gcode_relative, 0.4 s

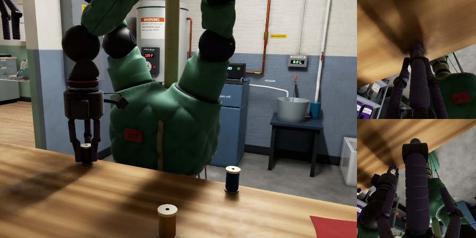R 530 -173 1172, 0 0 -100, 0 -100 0, 102. L 476 3 923, 0 0 -100, 0 -100 0, 26. Camera 1004 427 1166, -91 -35 -23, -36 93 2

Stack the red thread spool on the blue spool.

T1 G91 G1 X0.0 Y0.0 Z0.0 A0.0 B0.0 C0.0 S102.0
T2 G91 G1 X-0.5 Y6.4 Z16.1 A0.0 B0.2 C0.0 S21.2
